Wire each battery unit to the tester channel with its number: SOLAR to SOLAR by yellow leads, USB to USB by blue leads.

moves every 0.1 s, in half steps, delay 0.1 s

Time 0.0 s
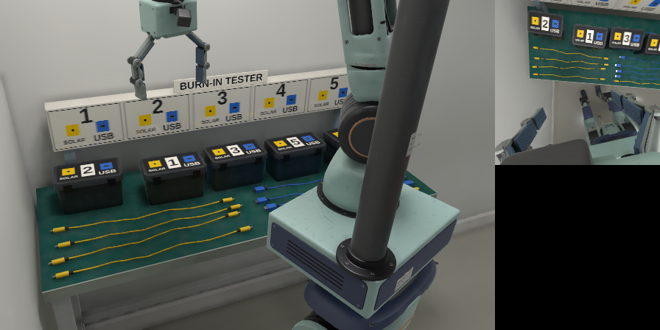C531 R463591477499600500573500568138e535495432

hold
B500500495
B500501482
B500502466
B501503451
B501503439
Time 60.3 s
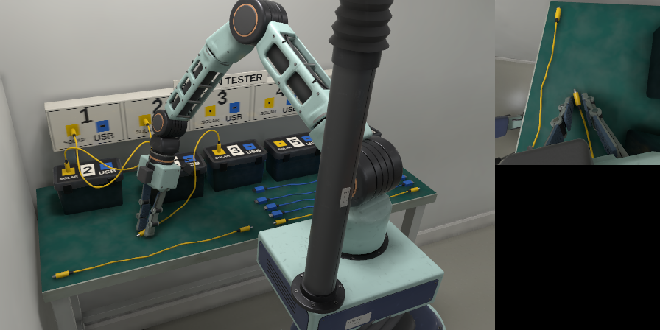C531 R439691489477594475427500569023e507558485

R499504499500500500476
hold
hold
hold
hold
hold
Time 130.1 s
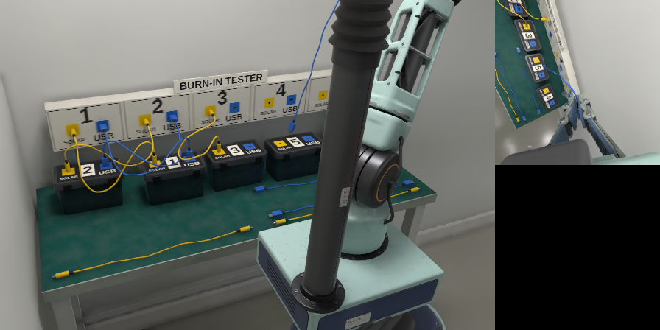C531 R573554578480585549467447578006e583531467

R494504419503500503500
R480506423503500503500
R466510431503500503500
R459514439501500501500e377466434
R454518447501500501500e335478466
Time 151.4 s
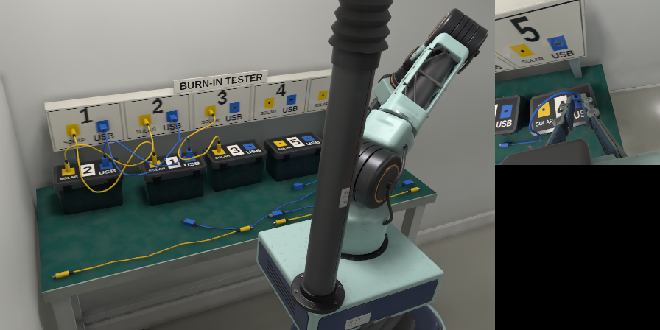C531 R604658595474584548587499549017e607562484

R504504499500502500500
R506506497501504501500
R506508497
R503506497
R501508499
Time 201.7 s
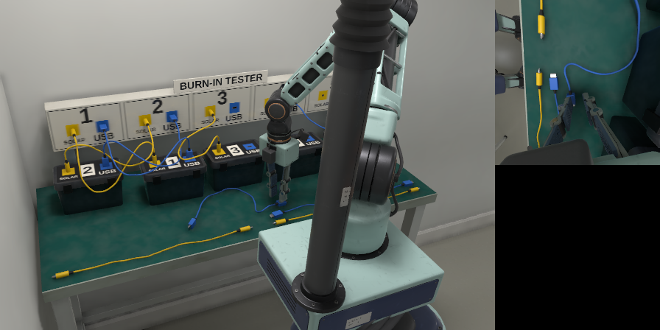C531 R528688526506600505429500571026e572550494

R491492478546500452500e343490499
R491500478549500450500e339530514
R491502478550500451500e338566521
R491504475551498450500e333592517
R491502475547500451500
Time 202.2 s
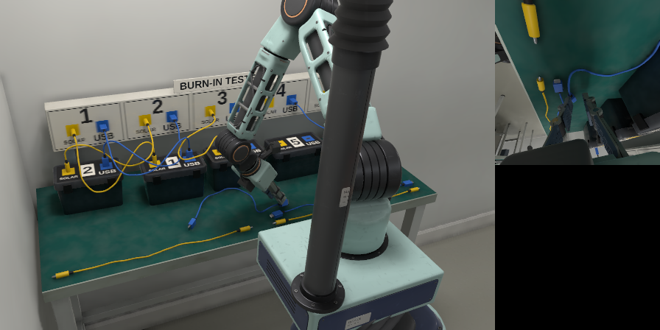C531 R526686520547574548429500570026e533552495

R495502482531500468500
R497500492514500486500
hold
hold
R511500491493498504497
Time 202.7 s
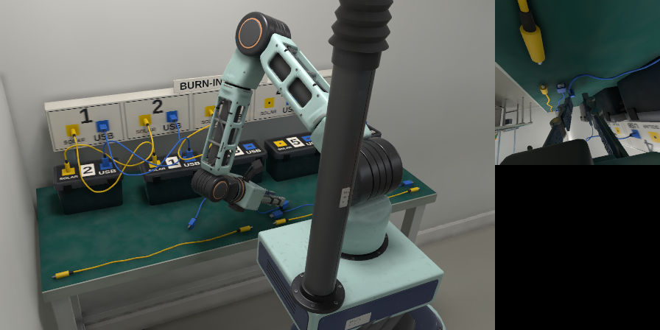C531 R524687517559554560429500571026e510568494

R520500486490498507500
R520504494493498507500
R514514508496498504500
R513518512
R513518512
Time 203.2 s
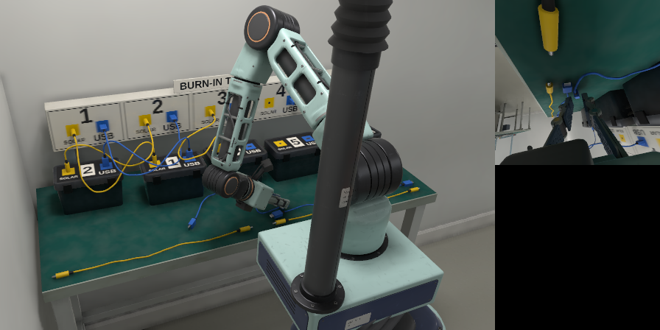C531 R529688516556560558428500569023e515565495

R510516510
R509512508
R504506504
hold
R501502501500500500477
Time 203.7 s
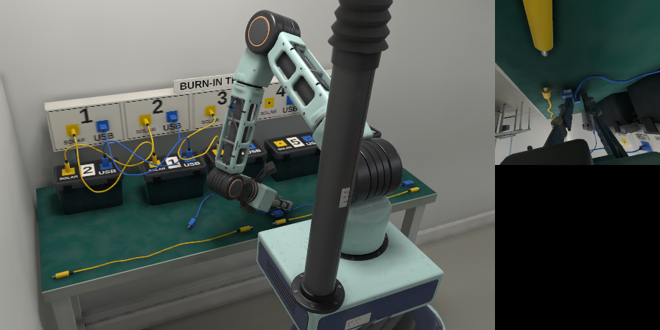C531 R531691518556560558428500569023e515567497

hold
hold
hold
hold
hold
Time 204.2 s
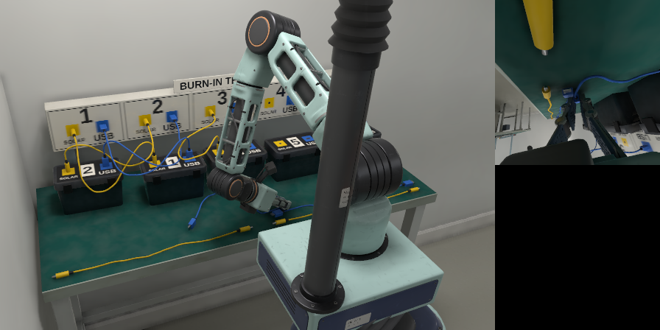C531 R531691518556559558428501569011e515567497

hold
hold
R497472503
R494442506499500501500e529442481
R496414510494504506500e557408466
R496400518488510513500e581386448
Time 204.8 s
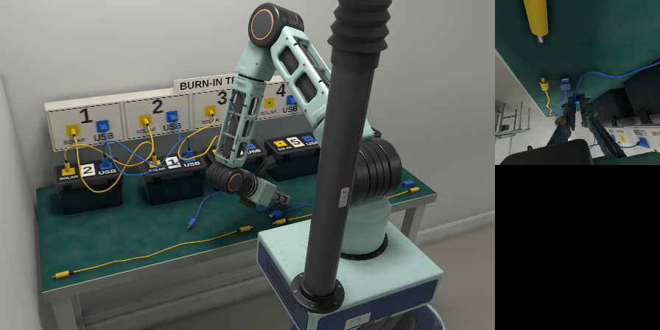C531 R530685519555560558428500569011e518561495

R492396528475516526500e613374426
R488402536468520539500e629388416
R485414541467522549500
R480430544466520553500
R478446548467516557500
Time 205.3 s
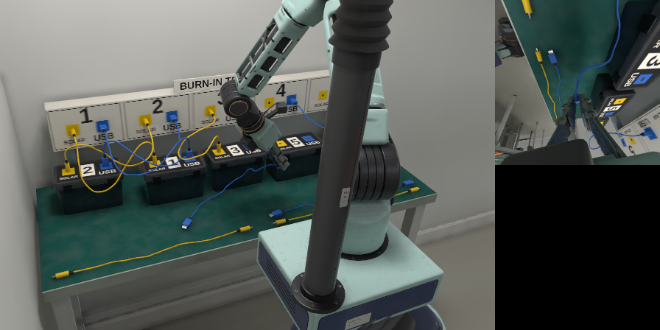C531 R527659526542584534439499579011e547532477

R478460551469514559500
R481474551469514559500e604532531
R480486550469514559500e610558550
R481496548469512559500
R481500548469512559500
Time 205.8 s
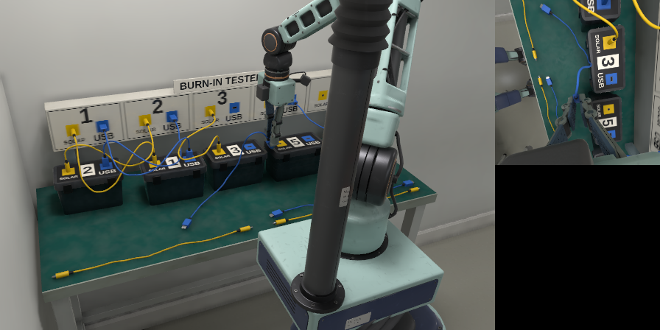C531 R522649539495600502452496587011e573536479

R476508554469512559500
R469516561473508551500
R463526567484506531500
R463532564
R470534546
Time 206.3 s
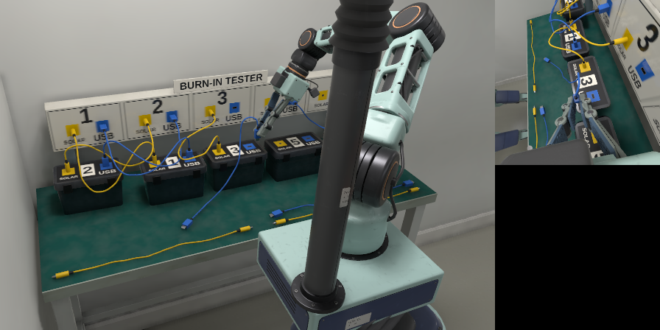C531 R514652555451585479460499592011e590564497

R482530530501500499500
R495520514
hold
R500500500
hold
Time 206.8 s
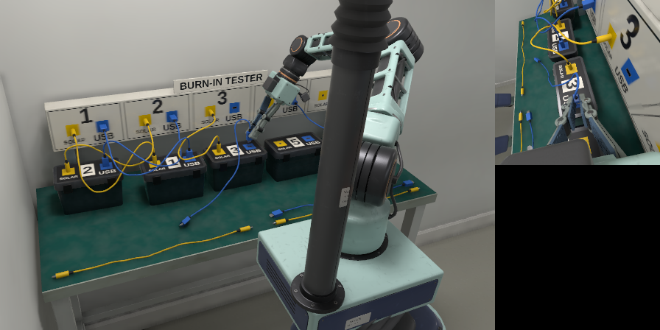C531 R510658562451585479460499592011e585571503

hold
R501508499499500501500
R504516499499502504500
R503518500
R501512501
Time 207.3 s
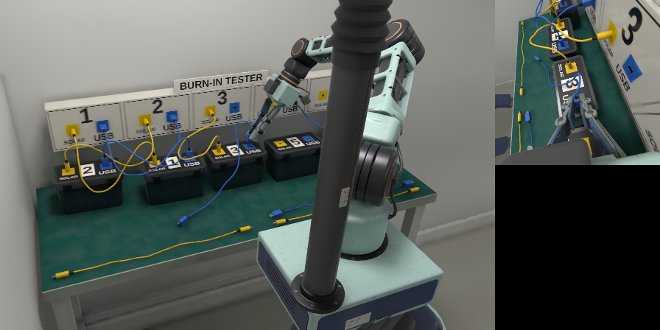C531 R510660562449584479461499592011e585573503

R500512500
R500514500
R500514500
R501518501
R501522501
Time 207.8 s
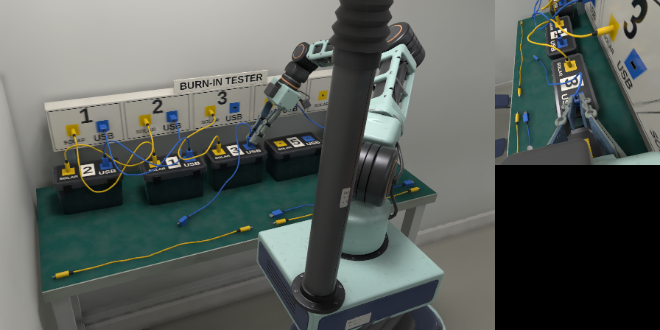C531 R511662562449583480461499592011e586574504

R500526500
R500532500
R500530500
hold
hold
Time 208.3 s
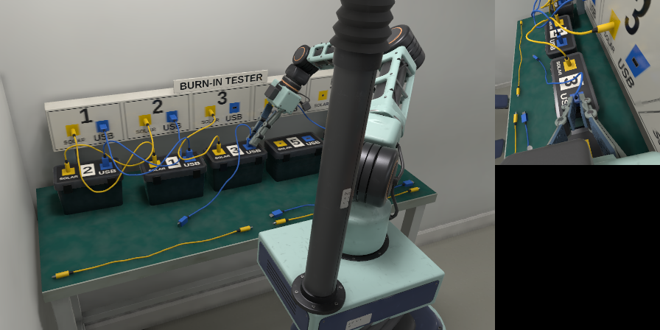C531 R511663562448583479461499592011e586576505

R500518500
R500508500
R500500500
R500496500
hold
hold
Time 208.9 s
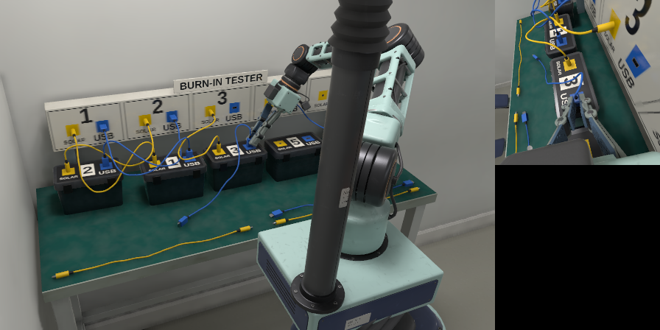C531 R510663562449584480461499592011e586575504

R500496500500500500513
hold
hold
hold
R509488503
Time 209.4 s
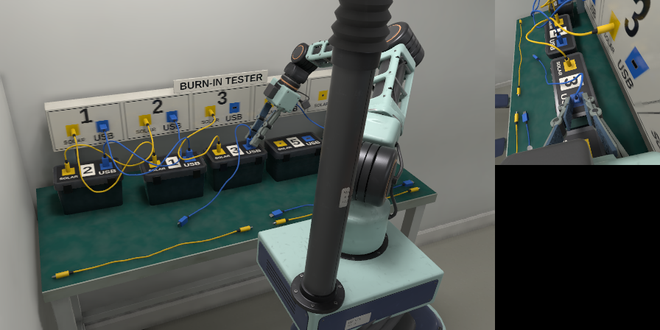C531 R510663562450584480461499592024e586574504

R524462507
R542442491
R553434459e549450452
R551440424500496500500
R542456399501490499500
